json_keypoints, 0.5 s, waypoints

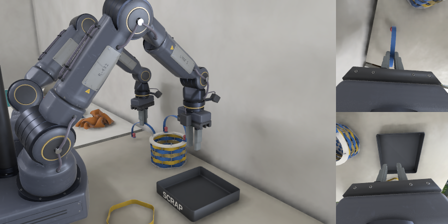R 507 -179 171, 0 0 -100, 12 -99 0, 27. L 542 273 104, 0 0 -100, -92 -39 0, 11. Base. Camera -23 -924 576, 48 82 -31, 86 -51 -1
{"right": {"points": [506.2, -179.0, 290.6, 503.8, -155.7, 170.5, 509.6, -202.4, 170.6]}, "left": {"points": [542.7, 273.3, 224.3, 527.9, 267.0, 104.4, 556.6, 279.2, 104.3]}, "base": [0.0, 0.0, 0.000]}

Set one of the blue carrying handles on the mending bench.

{"right": {"points": [506.1, -179.6, 290.8, 503.7, -156.4, 170.8, 509.5, -203.0, 170.8]}, "left": {"points": [542.5, 272.9, 210.2, 529.5, 267.3, 90.2, 554.8, 278.1, 90.1]}, "base": [0.1, 0.0, 0.000]}
